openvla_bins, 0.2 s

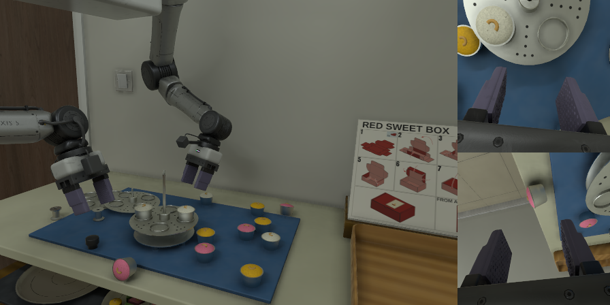R -289 107 673, 34 94 5, 41 -20 89, 58. L -98 85 897, -35 94 -5, -63 -19 75, 58. Base. Camera 426, 4 -97 -23

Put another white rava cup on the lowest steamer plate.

128 128 128 128 128 128 157 134 125 165 133 129 122 174 128 128 128
